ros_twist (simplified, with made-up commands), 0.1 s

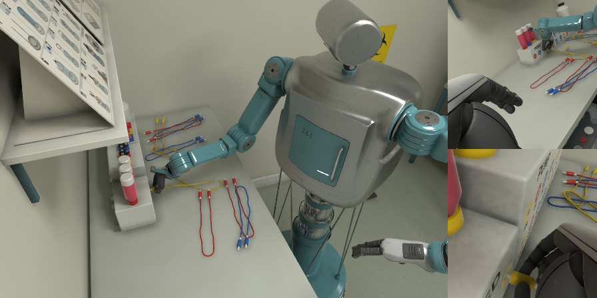R 520 -423 47, 52 -4 -85, -40 -89 -20, 0, tips 14 37 105, 18 59 109, 6 45 63. L 292 327 250, -18 -34 -92, -64 75 -15, 96, tips 15 12 123, 21 -106 124, 4 -106 125. Base. Camera 884 410 978, -51 -58 -64, -75 66 0

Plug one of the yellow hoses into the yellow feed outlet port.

right_twist: {linear: {x: 0.000, y: 0.000, z: 0.000}, angular: {x: 0.00, y: 0.00, z: 0.00}}
right_gripper: {position: 0.000}
right_thumb: {thumb_x: -0.010, thumb_y: -0.041, thumb_z: 0.020}
right_index: {index_x: -0.010, index_y: 0.049, index_z: 0.021}
right_middle: {middle_x: 0.000, middle_y: 0.000, middle_z: 0.000}
left_twist: {linear: {x: 0.000, y: 0.000, z: 0.000}, angular: {x: 0.00, y: 0.00, z: 0.00}}
left_gripper: {position: 0.096}
left_thumb: {thumb_x: 0.000, thumb_y: 0.000, thumb_z: 0.000}
left_index: {index_x: 0.000, index_y: 0.000, index_z: 0.000}
left_middle: {middle_x: 0.000, middle_y: 0.000, middle_z: 0.000}
cmd_vel: {linear: {x: 0.000, y: 0.000}, angular: {z: 0.00}}
